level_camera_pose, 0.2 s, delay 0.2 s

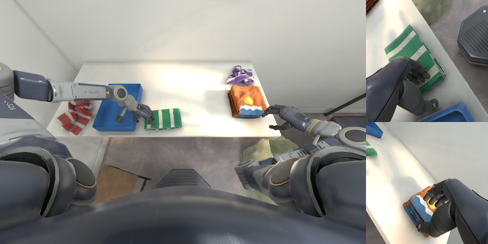R 391 489 266, -19 93 32, -46 -37 80, 44, tips 15 17 124, 21 76 126, 4 77 126, -13 77 122, -27 79 109. L -231 626 334, -29 96 -1, -96 -29 -4, 47, tips 15 -16 124, 21 -77 125, 4 -78 126, -13 -78 121, -27 -80 109. Base. Head 0 62. Camera 667, 0 88 47, 100 0 0
R598622317481593532454463580044t500500500i500500500m500500500r500500500l500500500 L442657334471596499404471496047t500500500i500500500m500500500r500500500l500500500 B500500500 E500500

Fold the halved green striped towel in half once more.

R598622317481593532454463580045i500499500m500500499l500499500 L444651335475597499403475496081t500517500i500483500m500482500r500483500l500486498
